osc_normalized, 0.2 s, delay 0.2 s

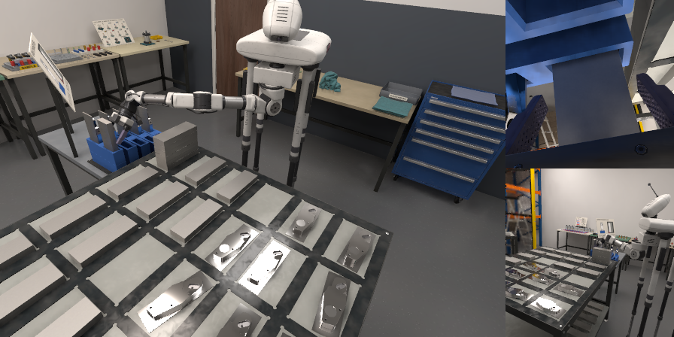R 669 -662 109, 68 -18 -71, 26 97 0, 96. Base. Camera 1590 329 820, -78 -23 -58, -32 94 6

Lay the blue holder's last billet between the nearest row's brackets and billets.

[0.002, 0.000, -0.001, 0.000, 0.000, 0.000, -0.02, 0.000, 0.000, 0.000]
